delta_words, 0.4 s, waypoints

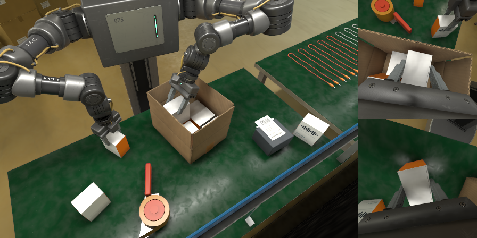R -289 779 507, 0 100 0, 54 0 84, 59. L -28 668 577, -39 86 -32, -63 0 77, 59. Base. Camera 875, -1 79 61, 100 2 0

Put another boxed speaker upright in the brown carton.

R down 1 ccw 1 close 3 L right 10 down 64 near 14 ccw 1 close 3 B500500500
